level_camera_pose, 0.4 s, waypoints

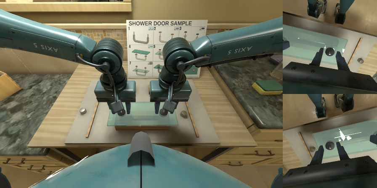R 81 342 233, 1 100 -1, -100 1 -1, 42. L -72 343 233, 0 100 0, -100 0 0, 41. Base. Head 0 48. Camera 451, 0 74 67, 100 0 0
R520585308501600499400501499042 L482586308500600500400500500041 B500500500 E500500

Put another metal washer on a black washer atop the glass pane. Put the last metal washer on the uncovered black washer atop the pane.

R528582322501600499400501493042 L478582322500600500400500500041
